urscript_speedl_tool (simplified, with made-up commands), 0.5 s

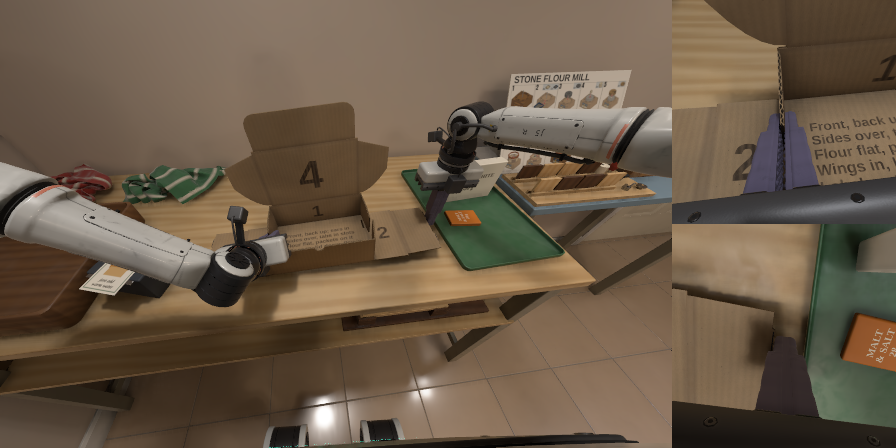R 252 428 431, 0 100 0, 99 0 11, 0. L -160 435 377, -1 58 81, 98 -15 12, 4. Base. Head -3 46. Camera 460, 0 72 69, 100 0 0

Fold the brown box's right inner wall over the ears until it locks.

right: speedl(in_tool([0.000, -0.037, -0.049, 0.00, 0.00, -0.01]), a=5)
right: rq_move(255)
left: speedl(in_tool([0.000, 0.000, 0.000, 0.00, 0.00, 0.00]), a=5)
left: rq_move(255)
set_base([0.000, 0.000, 0.000])
set_head([0.00, 0.00])
